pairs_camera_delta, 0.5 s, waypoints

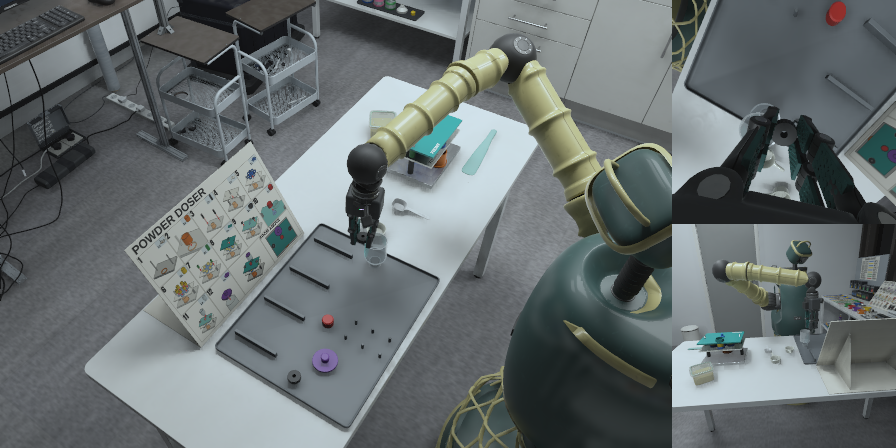R 66 26 1376, 0 67 75, -96 -20 18, 25. Base. Camera 1185, -1 -67 -75

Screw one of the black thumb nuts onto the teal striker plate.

position x=+86 y=-141 z=+102 rotation rx=+0.3 ry=-19.1 rz=-21.9 grip=-6 | base forward=+0 left=+0 turn_left=+0.0
